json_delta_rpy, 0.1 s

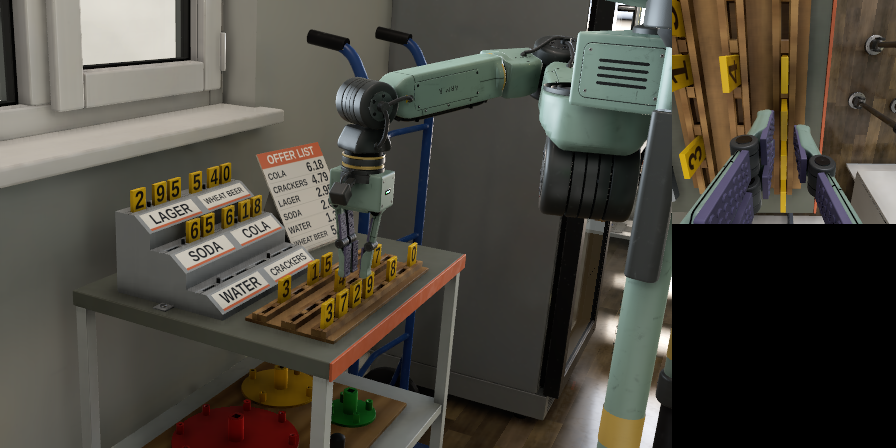R 550 22 82, 0 0 -100, -99 -17 0, 16. Base. Camera -98 968 485, 57 -77 -28, -80 -60 5

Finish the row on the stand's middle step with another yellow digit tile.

{"arm": {"position": {"x": -0.1, "y": 0.0, "z": -10.1}}}
